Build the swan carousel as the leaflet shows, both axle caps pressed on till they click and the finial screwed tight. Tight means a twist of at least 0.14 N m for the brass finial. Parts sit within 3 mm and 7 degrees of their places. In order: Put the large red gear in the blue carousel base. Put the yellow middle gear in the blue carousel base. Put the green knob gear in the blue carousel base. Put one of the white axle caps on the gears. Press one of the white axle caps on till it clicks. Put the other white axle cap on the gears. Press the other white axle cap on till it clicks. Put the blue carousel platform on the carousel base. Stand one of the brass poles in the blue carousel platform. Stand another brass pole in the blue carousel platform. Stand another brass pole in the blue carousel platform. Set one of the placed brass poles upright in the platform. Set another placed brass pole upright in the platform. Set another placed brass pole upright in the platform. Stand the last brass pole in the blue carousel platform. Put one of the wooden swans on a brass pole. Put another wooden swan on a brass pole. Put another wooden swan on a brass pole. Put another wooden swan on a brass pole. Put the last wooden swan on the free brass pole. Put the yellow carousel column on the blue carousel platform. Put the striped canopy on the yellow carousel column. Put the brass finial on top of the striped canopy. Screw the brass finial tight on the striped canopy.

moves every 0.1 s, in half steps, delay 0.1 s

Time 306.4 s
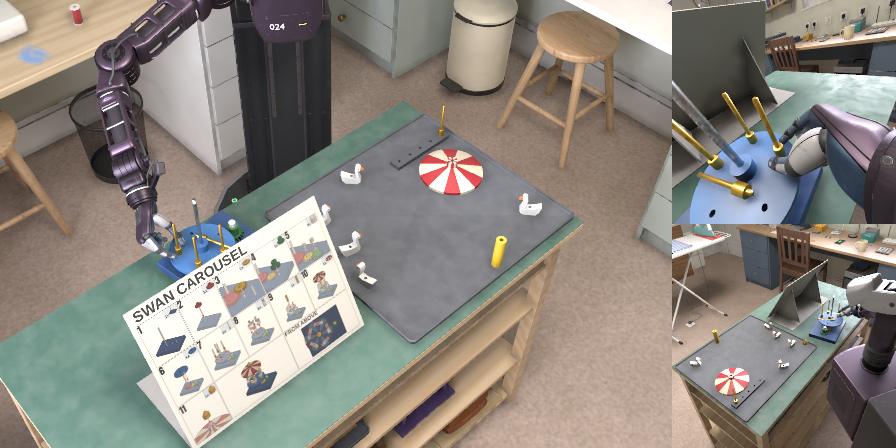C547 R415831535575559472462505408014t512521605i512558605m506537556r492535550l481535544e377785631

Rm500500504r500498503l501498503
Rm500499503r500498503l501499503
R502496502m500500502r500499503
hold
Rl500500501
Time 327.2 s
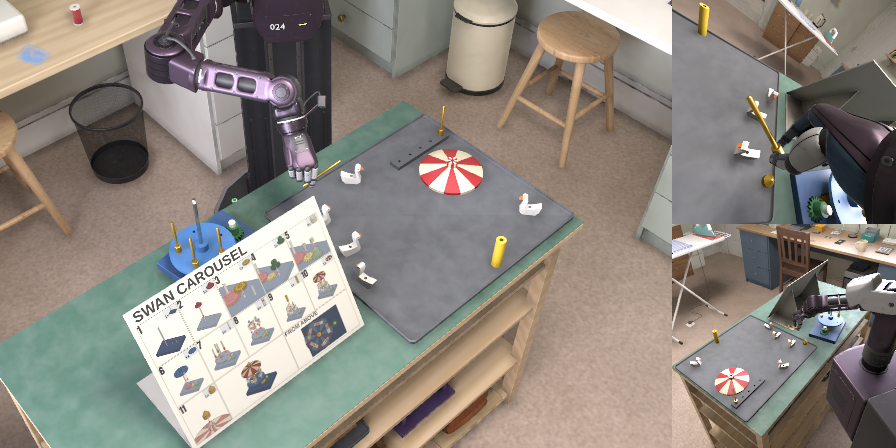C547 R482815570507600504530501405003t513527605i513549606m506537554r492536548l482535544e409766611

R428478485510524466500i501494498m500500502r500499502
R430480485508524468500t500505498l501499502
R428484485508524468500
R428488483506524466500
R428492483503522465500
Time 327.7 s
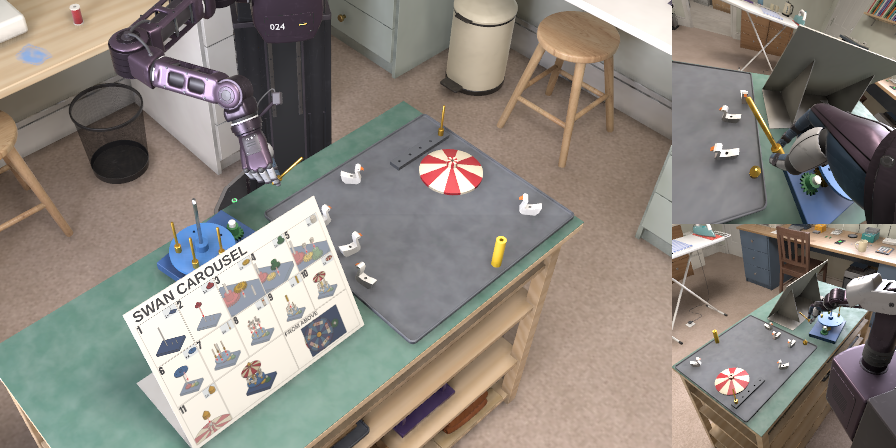C547 R465810566537593507510503401004t513527604i513549606m506537556r491535550l482534545e389769619

R427494481503522465500
R427498481501524465500
R425504480500524465500
R423508478500524465500
R420514477498522466500
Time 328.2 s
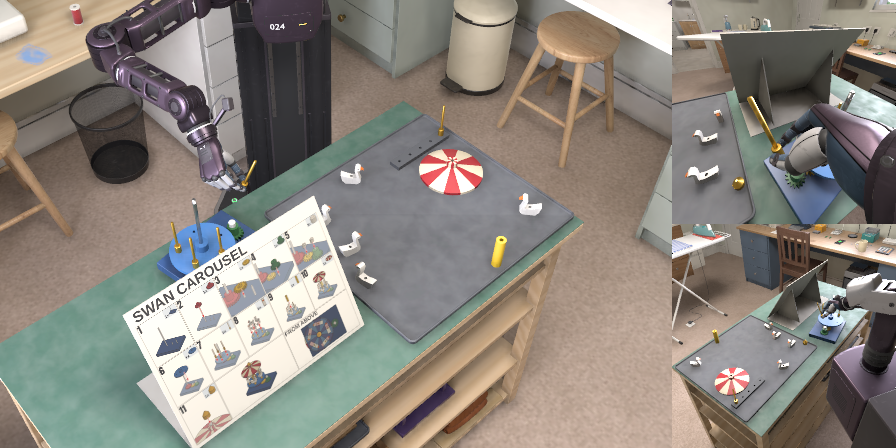C547 R447810560563577498491505401004t513527604i513549606m506537556r491535550l482534545e374774631

R417522473498524466500
R417532469496524466500
R419542469494522467500
R429554471495518472500
R445560476494514479500
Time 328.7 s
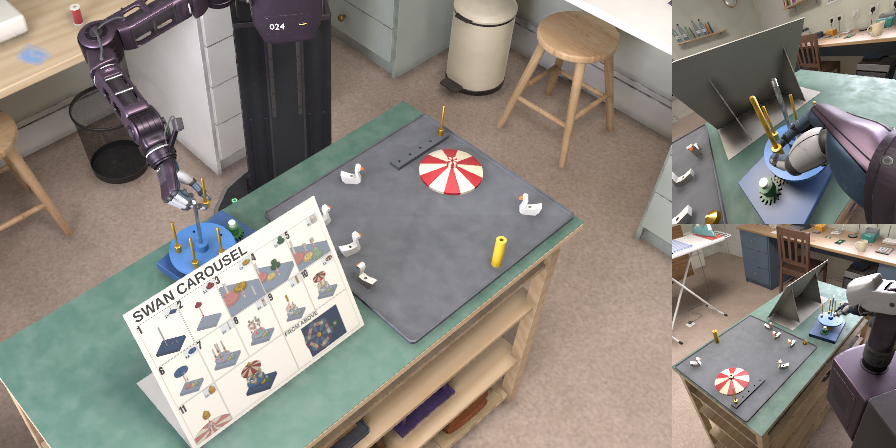C547 R427817552581555482474507404004t513527604i513549606m506537556r491535550l482534545e367779640

R468554484498510488500t501507498i501494498m500500501r500500501
R486544492
R498524498t501506499
hold
hold
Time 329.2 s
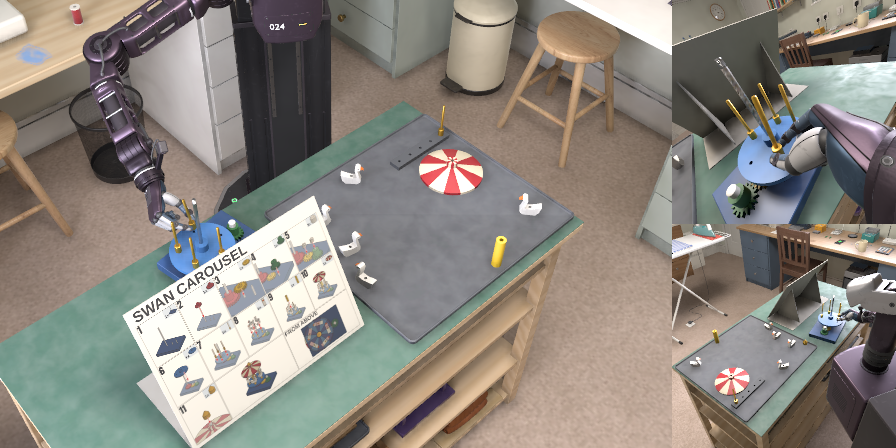C547 R421827549584549477470508405004t513527604i513549606m506537556r491535551l482534546e368787641

hold
hold
hold
R505496503
hold
hold
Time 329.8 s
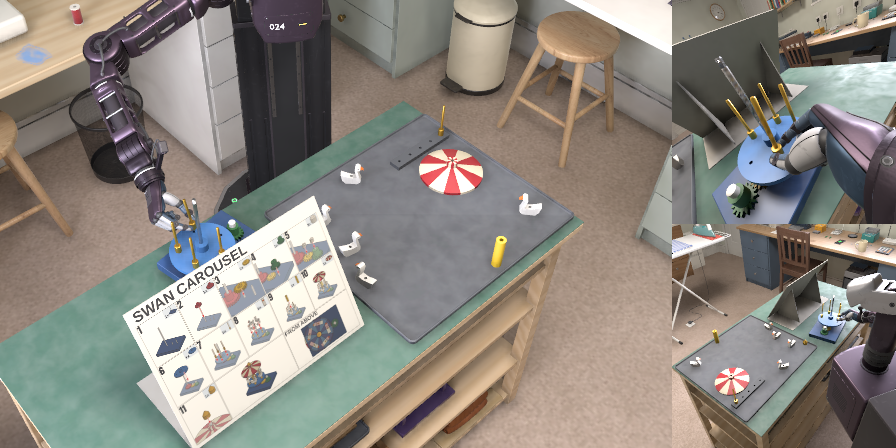C547 R421827549584549477469508405004t513527605i513549606m506537556r491535551l482534546e368787641

R504498501
hold
hold
R504500501500500512500
R505502503500500520500
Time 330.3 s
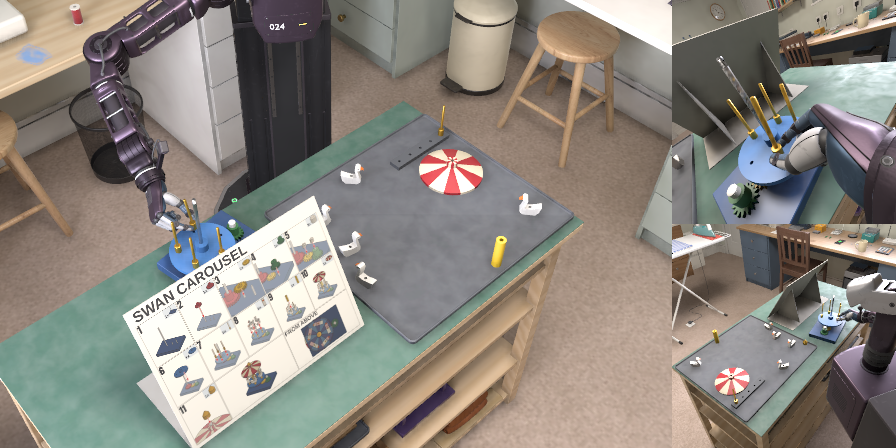C547 R421827549584550477469508405004t513527605i513549606m506537556r491535551l482534546e368786641

R503502504499500518500e500472490
R503504504
hold
R502502502
hold
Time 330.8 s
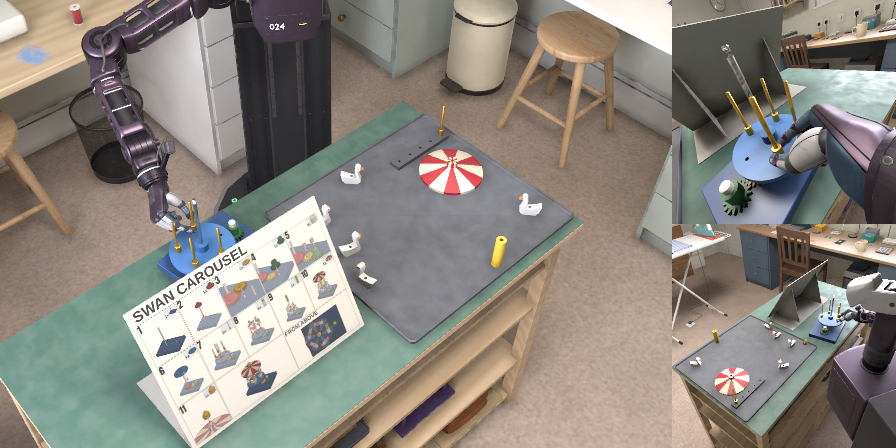C547 R421829549579558477469505405004t513527605i513549606m506537556r491535551l482534546e368782639

hold
hold
R503500504
R505504503
R505506503
R502506502
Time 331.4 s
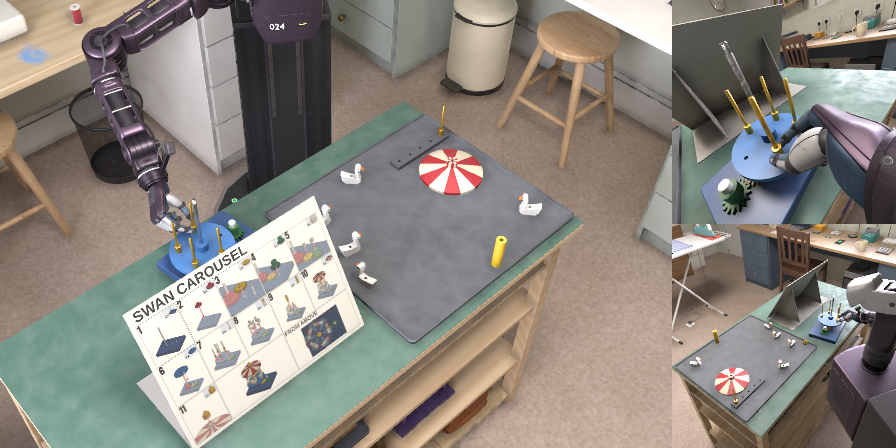C547 R421830549579558477469505405004t513527605i513549606m506537556r491535551l482534546e369782639

R502504502
hold
hold
hold
R501500504499500492500
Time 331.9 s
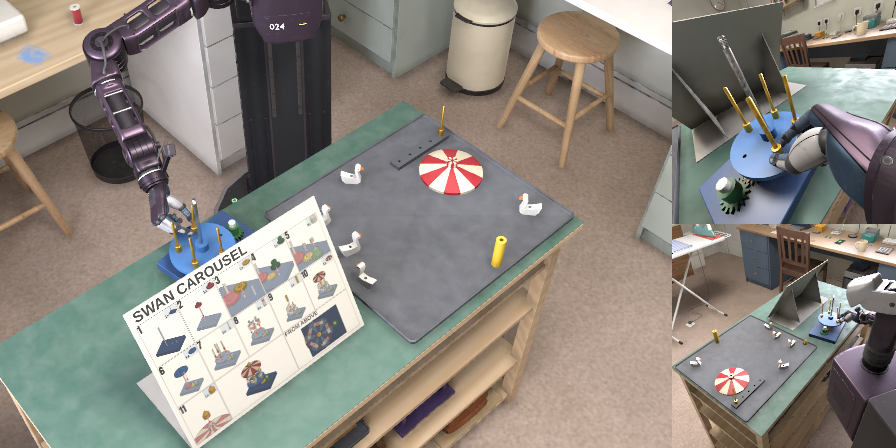C547 R421830549579558477469505405004t513527605i513549606m506537556r491535551l482534546e369783639

R499502504497500486500
R496504503496500489500
R498502500497500494500
R498500498
R498500498
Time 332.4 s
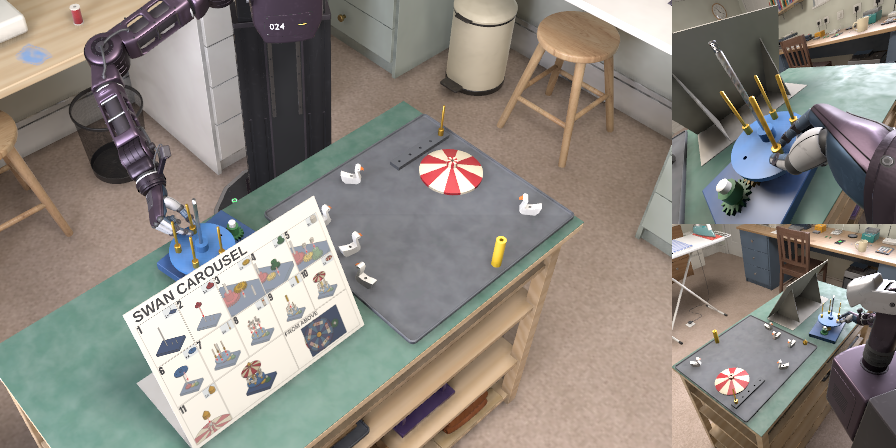C547 R421831548582551476469505405004t513527605i513549606m506537556r491535551l482534546e369787640

R498500498
hold
hold
hold
hold
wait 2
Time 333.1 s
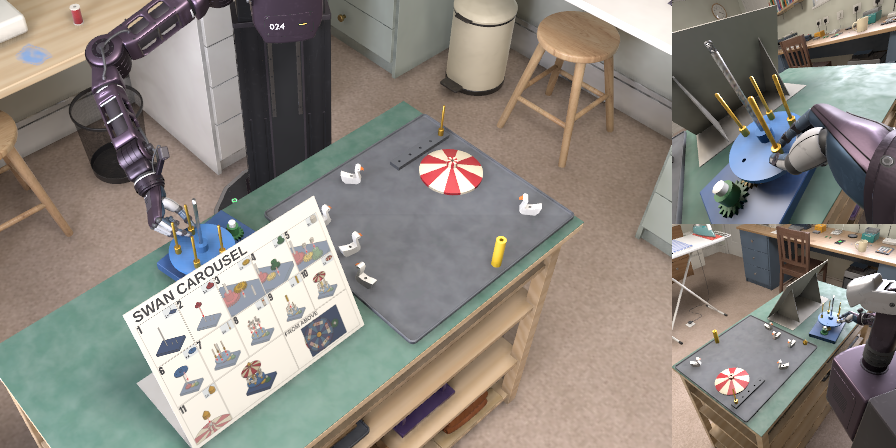C547 R420831548582551476469505405004t513527605i513549606m506537556r491535551l482534546e369788641

R500500500
Rt500505499i501495499m500500501
Ri500496499l500500501
R502500502r500499501
Rt499504499m500500501
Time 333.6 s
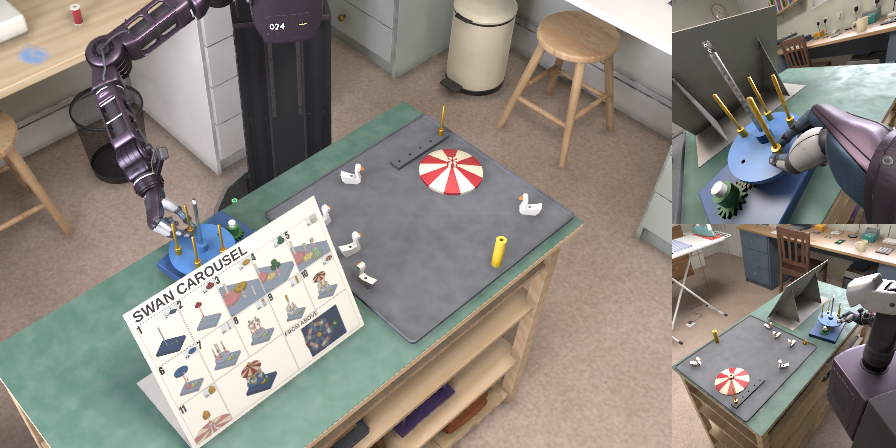C547 R420831548582551476469505405004t513526605i513549606m506537557r491535551l482534546e369789641

Ri501497499
Rt500504499m500500501r500500501l500500501
Rm500500501
Ri500497499
hold
R502498502
R502496502m500500501
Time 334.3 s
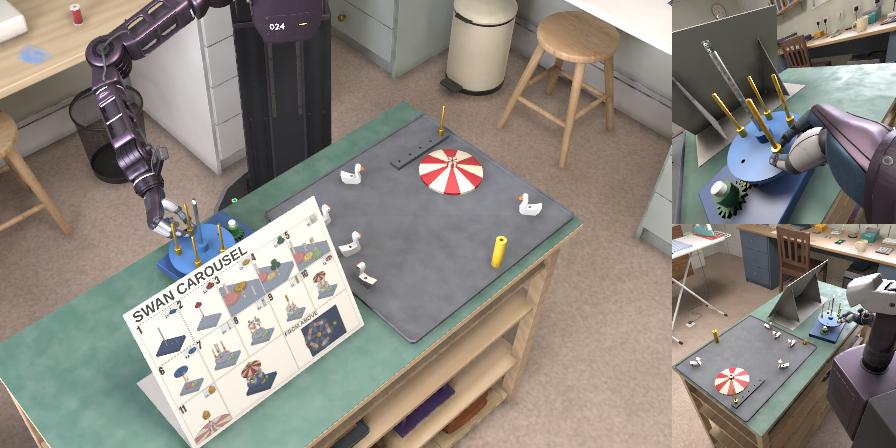C547 R420831548582551476469505405004t512526605i513549606m506537559r492534552l482534547e369789641

hold
R502496502
hold
hold
hold
Rt500502500i500498500
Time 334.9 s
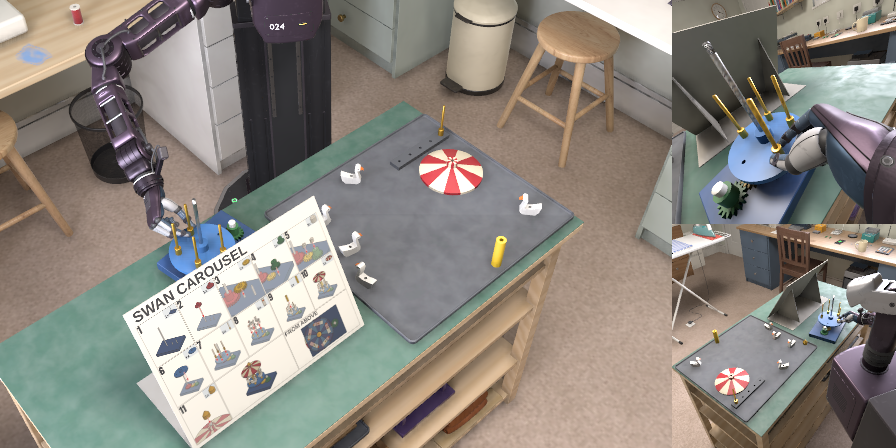C547 R420831548582551476469505405004t512526605i513550606m506537560r492534552l482534547e369789641

Rt501500500i500499500
Rt500498500i500502500
Rt500496500i500504500
Rt500492499i500510499m500500501r500500501l500500501
Rt500494500i499508500r500500502
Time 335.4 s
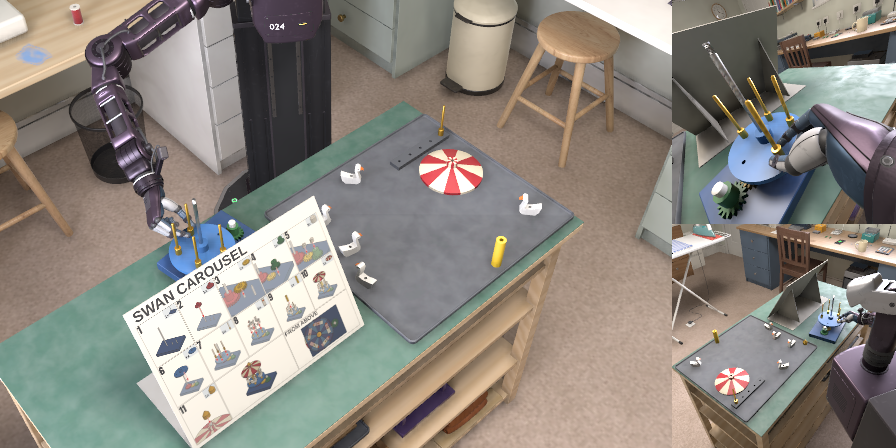C547 R420831548582551476469505405009t512524605i513553606m506537560r492534552l482534547e369789641

Rt500497500m500500502l500500501
Ri499501500
Rt500501500i500499500r500500501l500500501
R502496502
hold
hold
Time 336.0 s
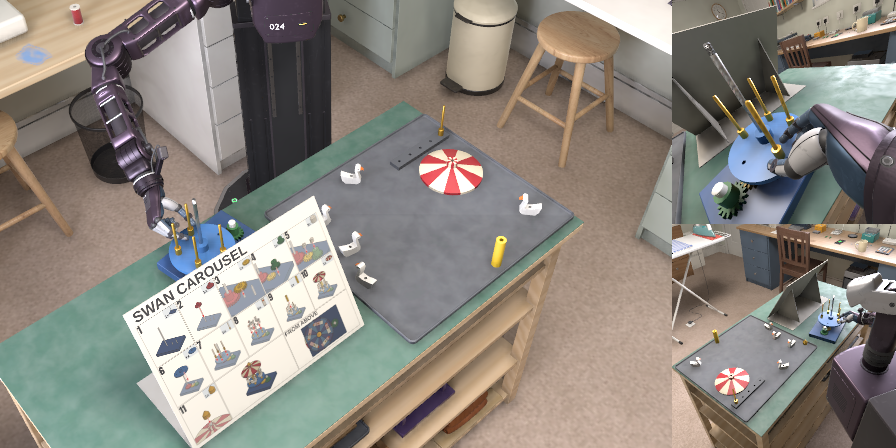C547 R419831548582551476469505405016t512520605i512559606m506537562r492534555l481534549e369789641

Rl501499501
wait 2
R489490506t500499500i500501500
R478478510
R467452517
R467426519
R479404518
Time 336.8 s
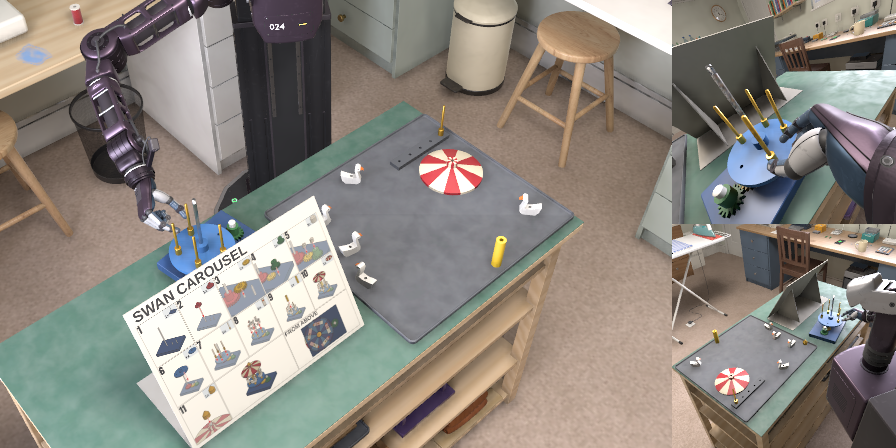C547 R414825550582551476469505405017t512519605i513559606m506537562r492534555l482533550e366786643

R493390516e475442521
R498384511
R499384504
R497384496
R499388492
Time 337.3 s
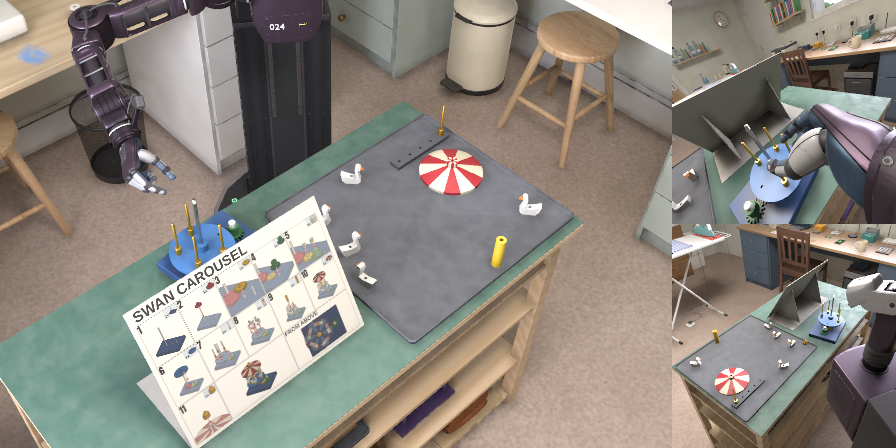C547 R412798552582551476469505405017t512519605i513559606m506537562r492534555l482533550e361774648

R500392492
R505406495
R504442499
R504476501
hold
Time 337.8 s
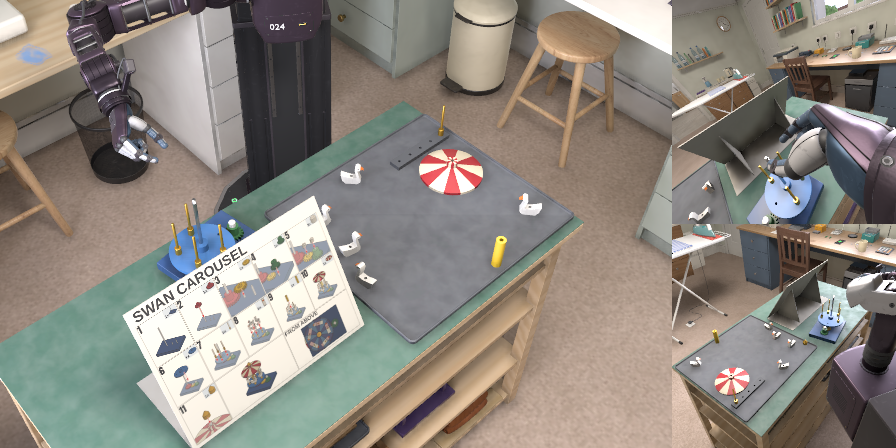C547 R411777550582552476469506405017t512519605i513559606m506537562r492534555l482533550e362769646

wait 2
R502500502
hold
R502502500
hold
R502500502
hold
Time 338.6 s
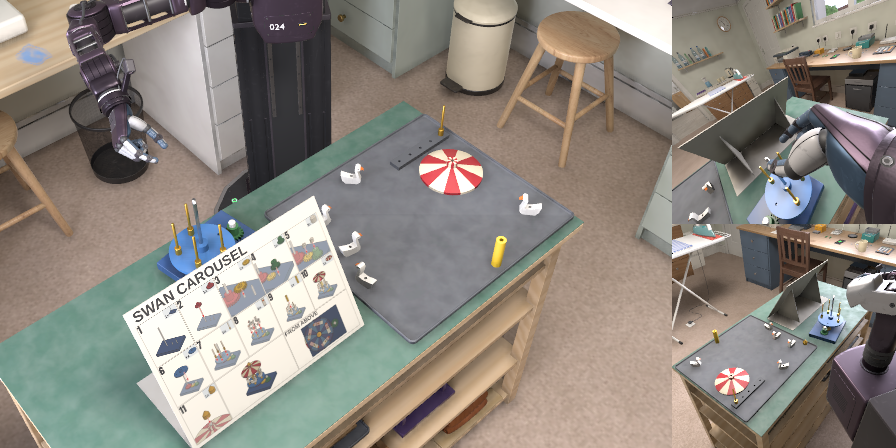C547 R411777550582551476469505405017t512519605i513559606m506537562r492534555l482533550e362769646

hold
B500500502
B499500507
B498500514
R502498502 B497499522
B495499529
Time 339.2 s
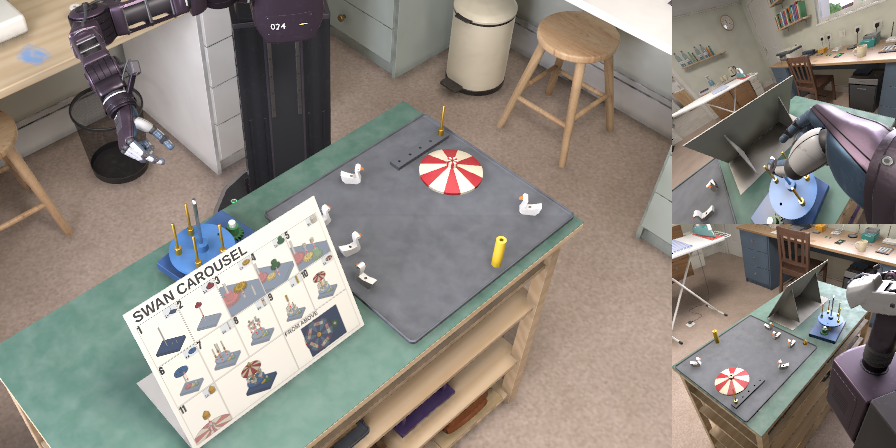C547 R416777549583551479472505404017t512519605i513559606m506537562r492534555l482533550e363769644

B494499536
B494499543
B493499550
B492499556
B491498561
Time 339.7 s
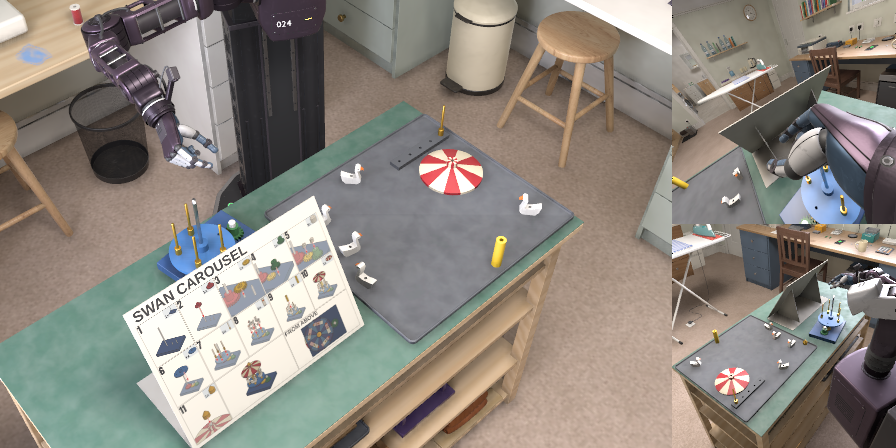C547 R441777546585551492488505401017t512519605i513559606m506537562r492534555l482533550e373769633

B490498566
B489498571
B489498574
B489498579
B489498581
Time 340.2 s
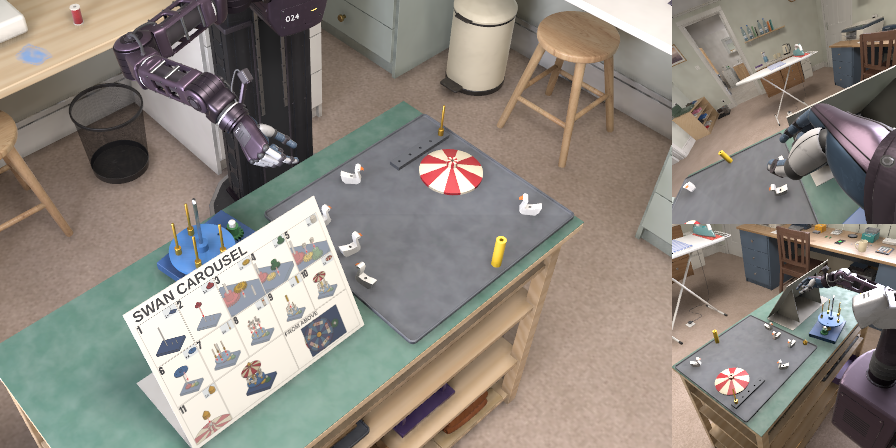C547 R482777551585551515514505401017t512519605i513559606m506537562r492534555l482533550e393769617

B488497582
B488497582
B487497585
B488498584
B488498581
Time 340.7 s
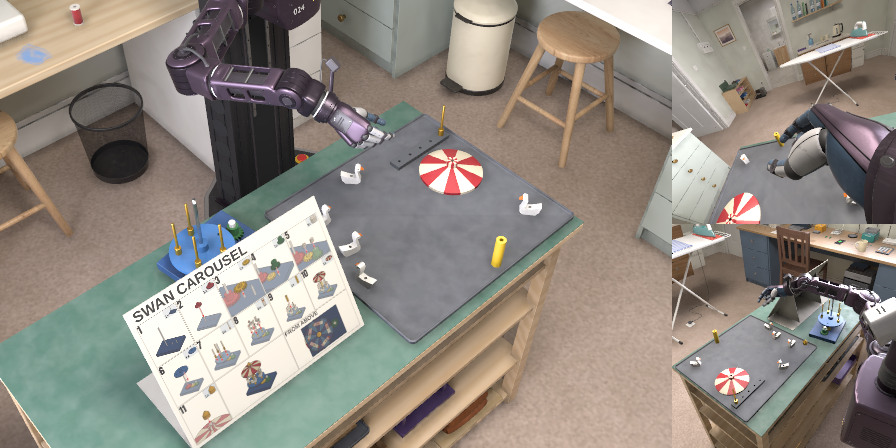C547 R527777570576551540544506410017t512519605i513559606m506537562r492534555l482533550e423769605

B488498580
B489497578
B489497577
B489498571
B490499567
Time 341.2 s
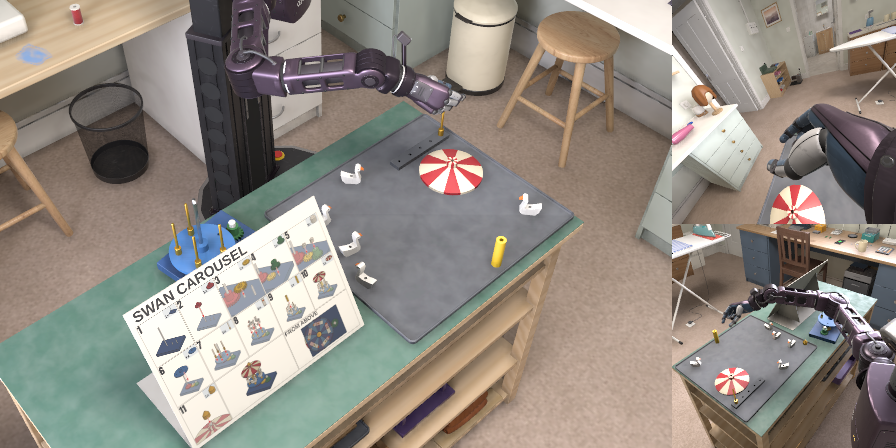C547 R563777600561551561568506427017t512519605i513559606m506537562r492534555l482533550e453769603

B491498563
B492498557
B493499551
B493499546
B494499539
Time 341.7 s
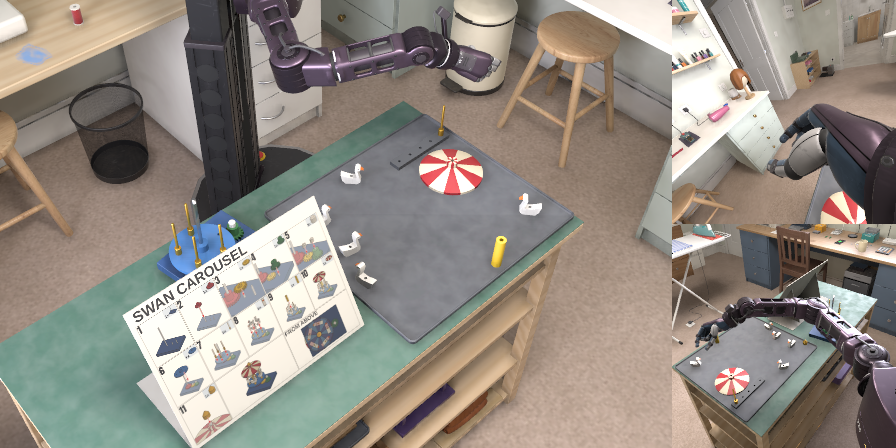C547 R583777628546551572582505444017t512519605i513559606m506537562r492534555l482533550e476769608

B495499531
B497499524
B498500517
B499500509
hold
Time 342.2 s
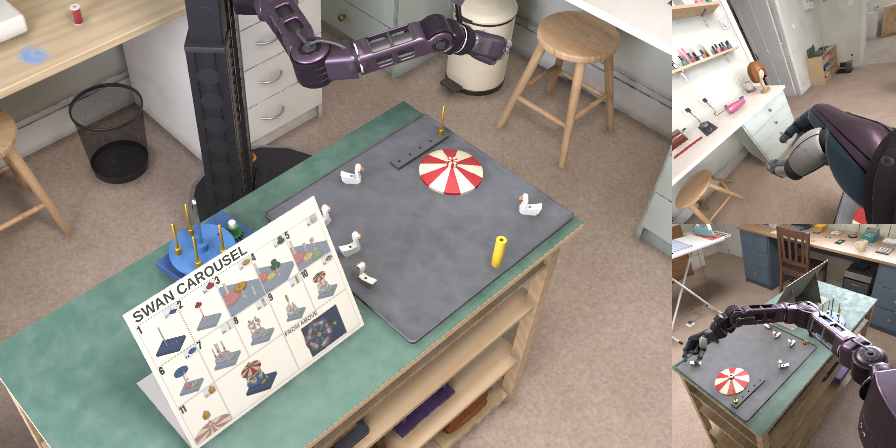C547 R590777642539551577588505452017t512519605i513559606m506537562r492534555l482533550e486769612

hold
hold
hold
hold
R484510499498500500500
R466522494494502501500
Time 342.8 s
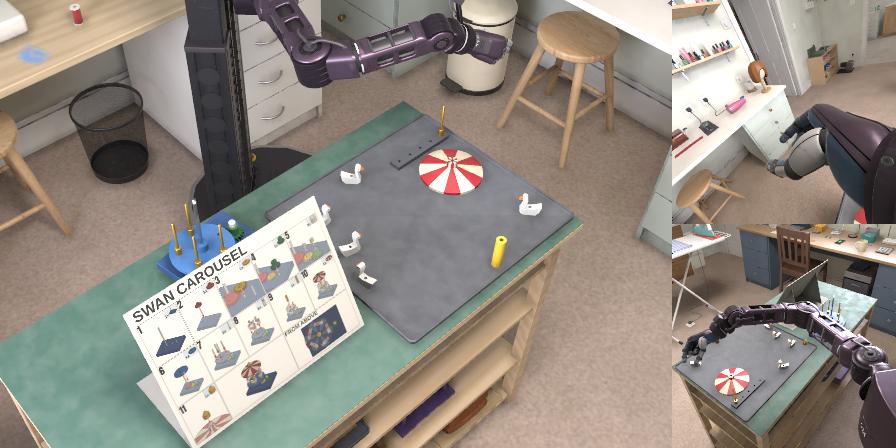C547 R590777642539551577588505452017t512519605i513559606m506537562r492534555l482533550e487769612

R446538492487506505500
R429550491480508510500
R421562491474510513500
R423564490472512515500
R429568491471512518500
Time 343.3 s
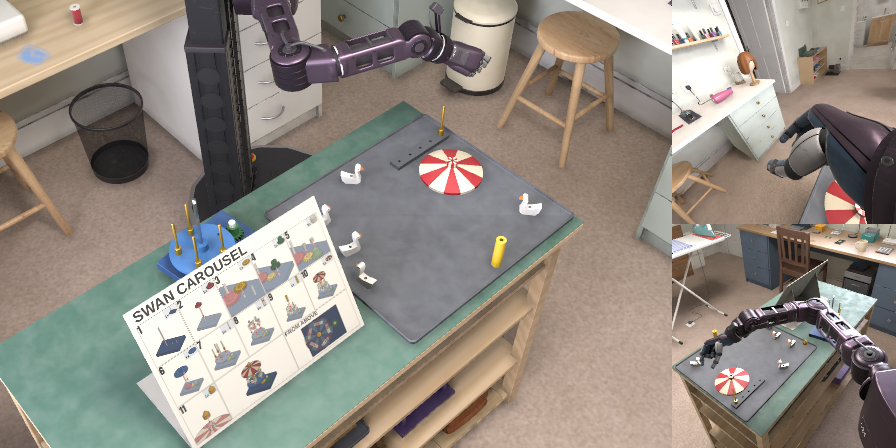C547 R576788640540563567585504447017t512519605i513559606m506537562r492534555l482533550e474768608

R435570492471512520500
R444576492471512520500
R449582491471512520500
R464590495473512519500
R477596498475512519500
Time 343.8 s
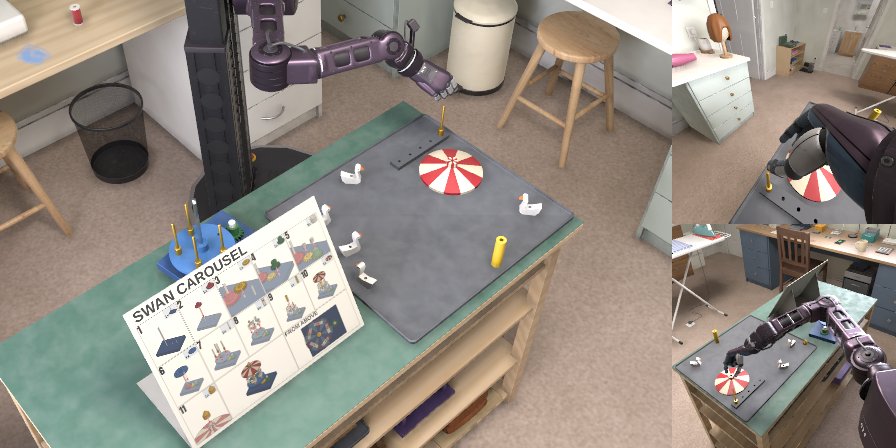C547 R561807636534582545578502437017t512519605i513559606m506537562r492534555l482533550e464768607

R498594509479510518500
R509590517483508516500
R516574517487504509500
R513552516
R506526511
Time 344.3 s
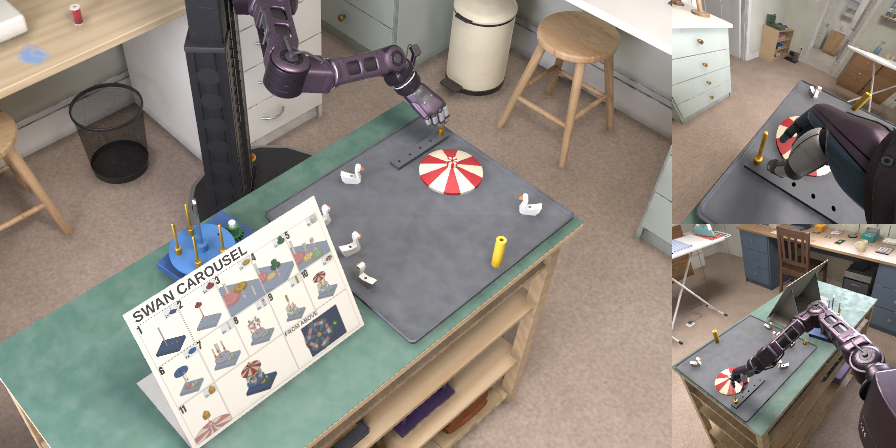C547 R559829637526593528573501431017t512519605i513559606m506537562r492534555l482533550e473774608

R501510506
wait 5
R500498502
hold
R500498502
hold
R500498500
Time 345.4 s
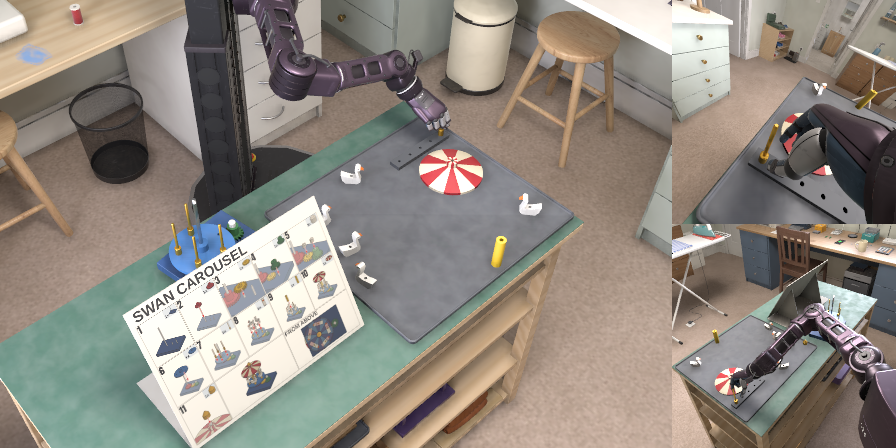C547 R560833638526593527572500431017t512519605i513559606m506537562r492534555l482533550e475775609

hold
R503510506t500504499i500496499l500500499
R508530511m500499499r500500499
R511540514m499499500r500499500
R510538512m499500499r500500499
R508528511m500500499l500500499e520508506
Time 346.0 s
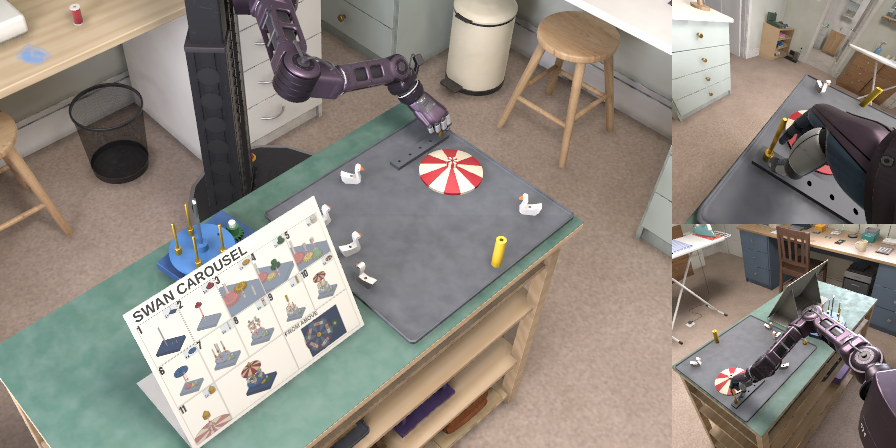C547 R562838639526593527572500431011t512522604i513556605m506536561r492534555l482533549e478777610

R505518507
R503510506r500500499
Ri500499500
hold
Rt500499501i500501501m500500502r500500502l500500501
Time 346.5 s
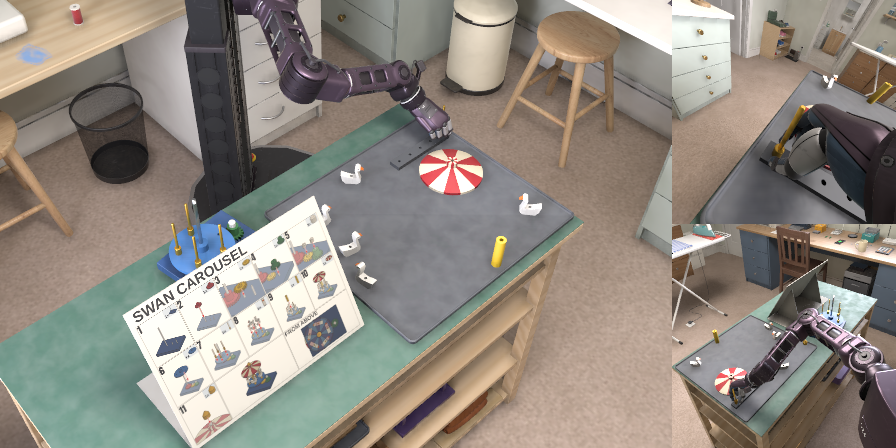C547 R563842641526593527572500431011t512523604i513555605m506536560r492534553l482533549e481779611

hold
Rt500504500i500496500
Rt500505500i500494500
Rt500505500i500494500
Rt500504500i501494500
Rt500505500i501494500
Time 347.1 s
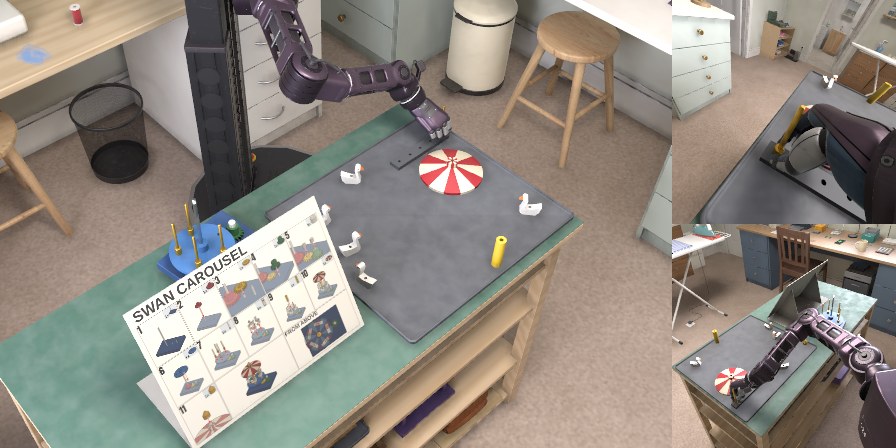C547 R563842641526593527573500431005t512526605i513551606m506536562r492534555l482533549e481779611

Rt501503499i501495499
Rt501507498i501492497m500500498r500500498l501500499
Rt501508497i501492496m500500497l501500498
R500498502t501511497i502490497r500500497
R500492502m500500497l500500498
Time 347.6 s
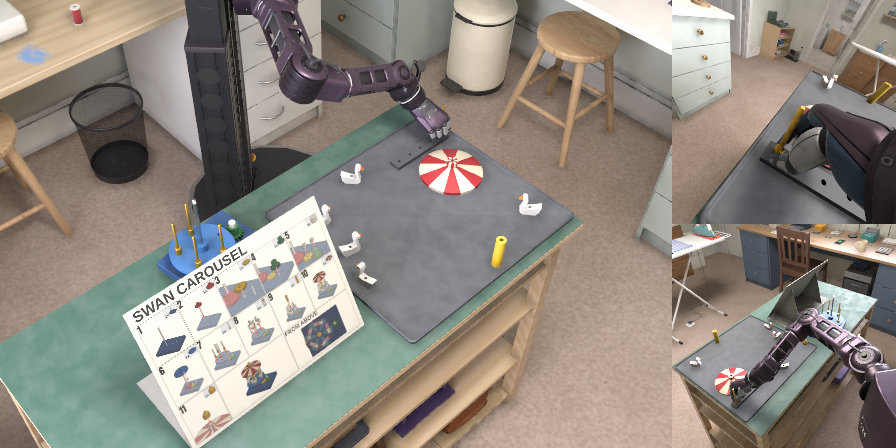C547 R563842641526593527572500431003t513527605i513549605m506537560r492534554l482533548e481779611

R500486502t500509498m500500497r500500498l500500498
R498476502
R498472502t501509498m500500497r500500498l500501498
R498478502
R500490502
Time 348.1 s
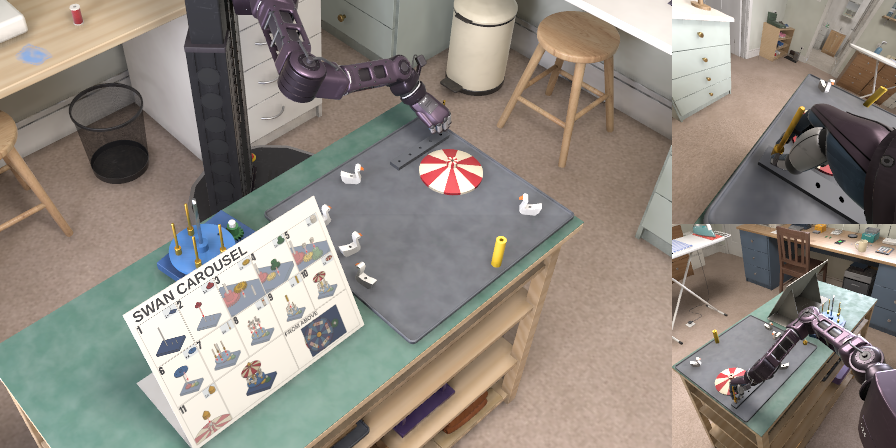C547 R563838641526593527572500431003t512527605i514549606m506537556r492534551l482534545e480778610

Ri500491497m500501498r500501498l500501499
hold
hold
R483484487500502500500
R466472470500506500500
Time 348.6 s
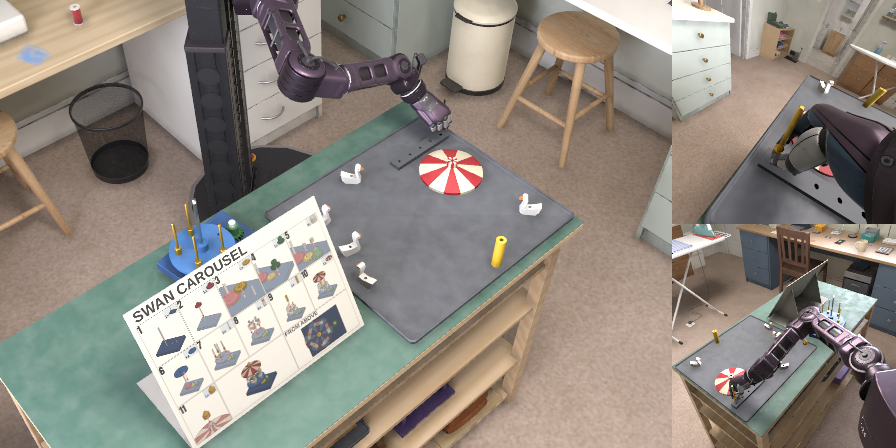C547 R563837641526593527572500431004t512527605i513549606m506538554r492535549l482535544e480777610

R443466448500514500500
R427470437500522500500
R417474428500530500500t503510497r500501499
R417478426500536500500
R417484428500538502500
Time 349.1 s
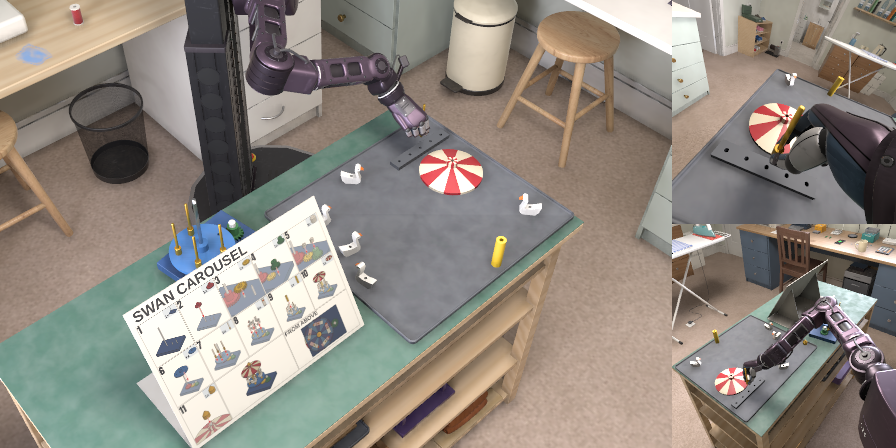C547 R547830626530593522559500420004t513527605i513549606m506538554r492535548l482535544e463770607

R417486430500540502500
R418488434500538502500
R421488438500540500500t500509497
R423490439500540502500e441480513
R426490441500540502500e444484515
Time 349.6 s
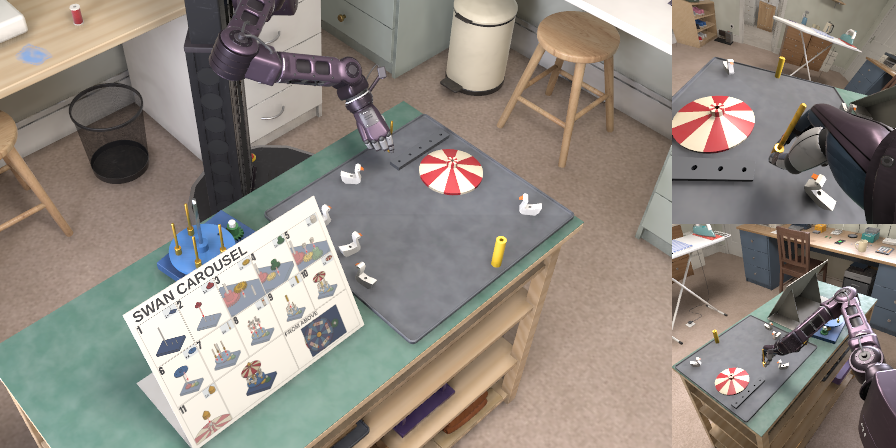C547 R527827608536593512529501404004t514527605i513549606m506538554r492536548l482535544e445761608

R428492444500540502500
R426492445498540500500
R429494446498540500500
R429494448500540500500
R429494450500540502500
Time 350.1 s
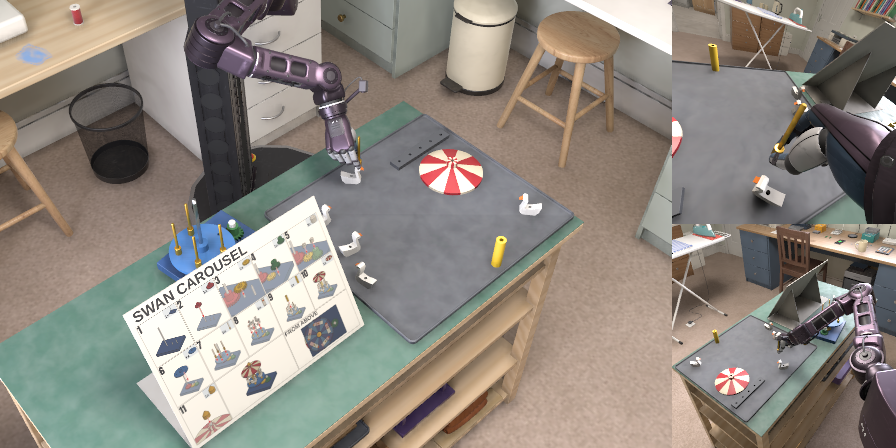C547 R509825593538593499495501400004t514527605i513549606m506538554r492536548l482535544e433757612

R427494451500540502500e468492516
R427494451500540502500e468494516
R427494449500540500500e470492516
R425494449500540500500e472492515
R426494451500540500500e478494512
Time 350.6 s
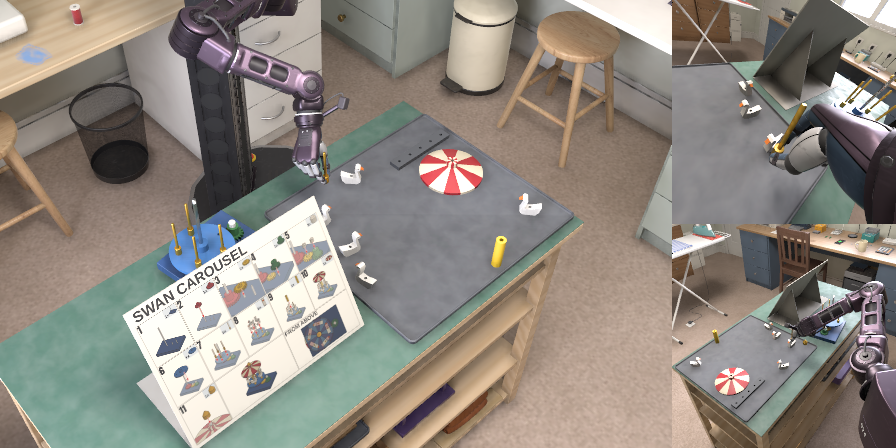C547 R490824579535593487461502408004t514527605i513549606m506538554r492536548l482535544e424754617

R423494449500540500500t499509498i502490497e480496512
R419496448500540502500e490482510
R415498449500538502500e494472511
R413494447498540502500e494480509
R411494448498540500500
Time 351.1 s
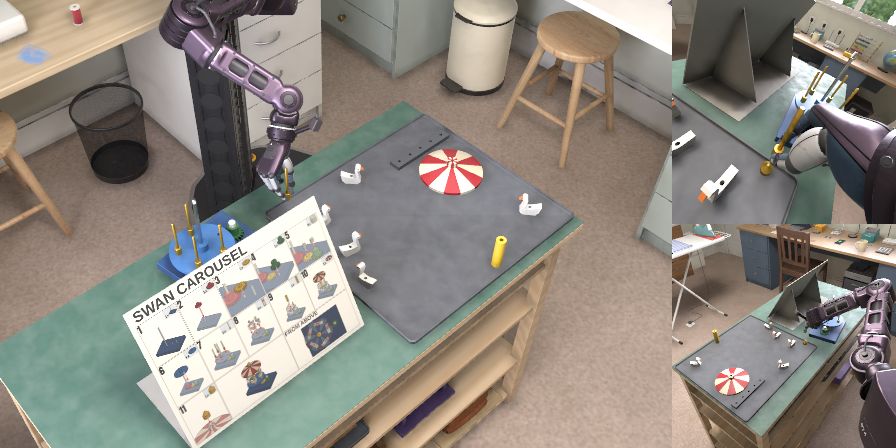C547 R469823566528593477433502426004t512527605i514549606m506538554r492536548l482535544e420750620

R407496449500538500500
R403500449500534500500
R403502449500532500500t502510497e491508504
R410502456500526502500e491512504
R422506464500518500500
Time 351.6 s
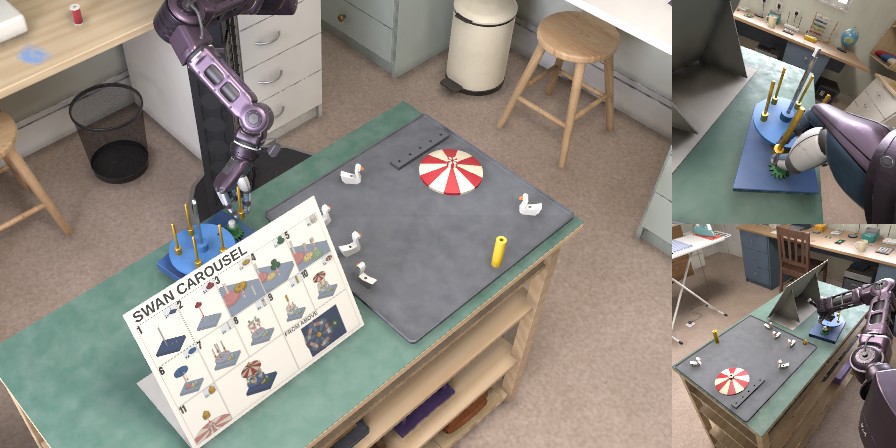C547 R445823552521593470413503450004t512527605i514549606m506538554r492536548l482535544e417749622

R447516478
R474522491498504500500
R494516499
hold
hold
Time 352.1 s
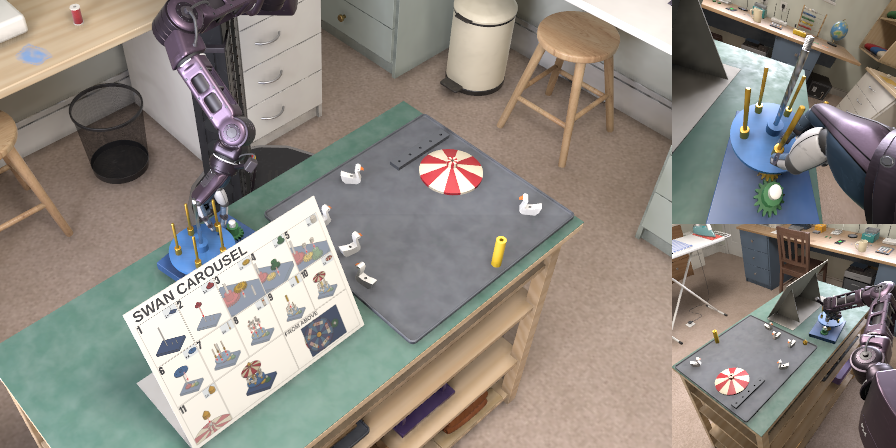C547 R435827548519593468411503455003t512527605i514549606m506538554r492536548l482535544e416752622

hold
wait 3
R504498501t503509498
hold
hold
hold
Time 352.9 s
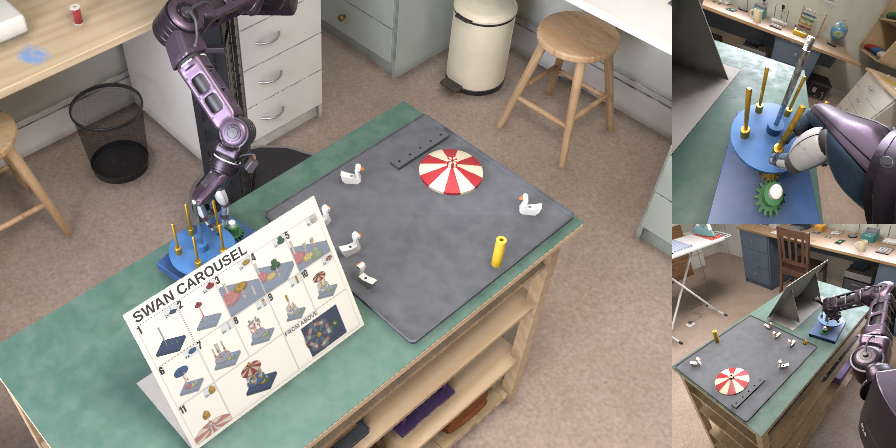C547 R436827548519593468411503455004t514527605i514549606m506538554r492536548l482535544e416752622

R501500504499500506500
R499502506498500511500
R499504506498500509500
R501504504499500504500
hold
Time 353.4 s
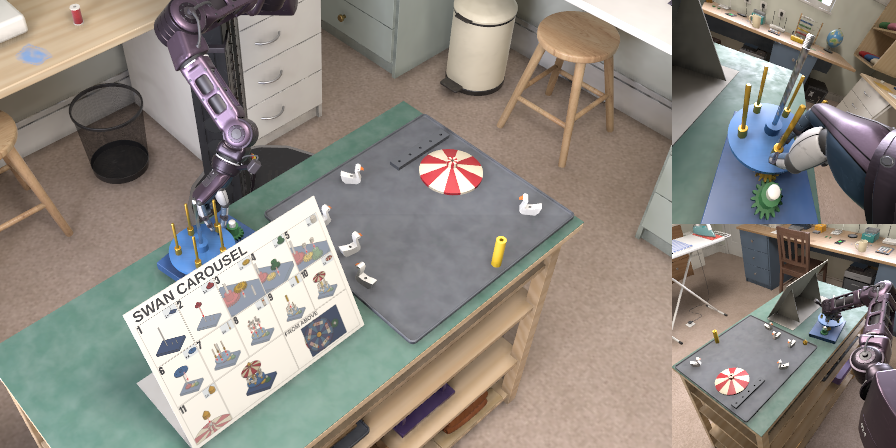C547 R435828548514593467411498455004t514527605i514549606m506538554r492536548l482535544e417752621

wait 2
R502502502t500510497i501491497
R502504502
R502506502
R500506502
R500504502
